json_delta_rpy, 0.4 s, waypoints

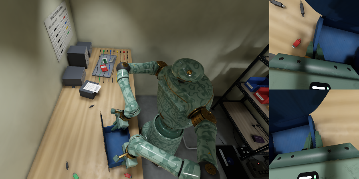R 576 20 898, 55 -5 -83, -13 -99 -2, 10. L 584 231 896, 26 -4 -96, -14 -99 0, 9. Base. Camera 696 425 1714, -34 -60 -73, -91 40 10

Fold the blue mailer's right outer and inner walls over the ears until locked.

{"right": {"position": {"x": 4.4, "y": -2.8, "z": -9.8}, "rotation": {"roll": -12.1, "pitch": 1.2, "yaw": -0.1}, "grip": 0.23}, "left": {"position": {"x": -0.3, "y": 0.3, "z": 0.3}, "rotation": {"roll": 0.1, "pitch": 0.0, "yaw": -0.1}, "grip": 0.06}}
